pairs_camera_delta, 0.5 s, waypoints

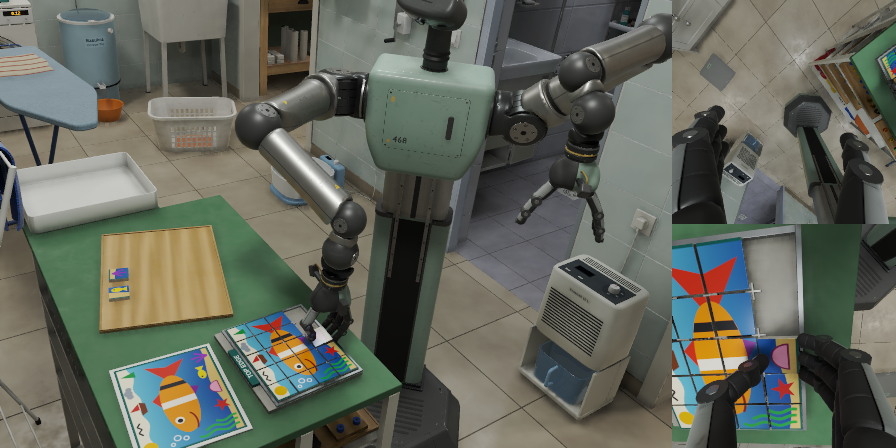R -31 246 1473, -17 81 56, 83 -19 53, 32, tips 0 -26 145, 23 24 146, 0 24 147, -23 24 147. L 448 -1 1286, -7 86 51, -98 -16 14, 126, tips 0 76 145, 23 -74 147, 0 -74 147, -23 -74 147. Base. Camera 1003, 7 -86 -51

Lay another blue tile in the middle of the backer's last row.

R: position x=+0 y=+1 z=-1 rotation rx=-0.1 ry=+0.0 rz=+0.1 grip=+4 thumb thumb_x=+0 thumb_y=-2 thumb_z=+0 index index_x=+0 index_y=+3 index_z=+0 middle middle_x=+0 middle_y=+3 middle_z=+0 ring ring_x=+0 ring_y=+2 ring_z=+0 | L: position x=+0 y=+0 z=+0 | base forward=+0 left=+0 turn_left=+0.0
